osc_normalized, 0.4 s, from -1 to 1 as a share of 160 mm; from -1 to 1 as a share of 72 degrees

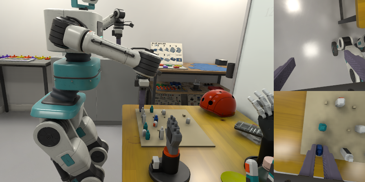R 363 14 35, 0 0 -100, 2 -100 0, 17. L 220 380 275, 0 0 -100, 0 -100 0, 128. Base. Camera 265 -973 432, 7 95 -29, 100 -5 5

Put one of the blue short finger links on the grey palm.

[0.031, -0.269, 0.389, 0.001, -0.002, -0.138, 1.00, 0.000, 0.000, 0.000, 0.000, 0.000, 0.000, -1.00, 0.000, 0.000, 0.000]
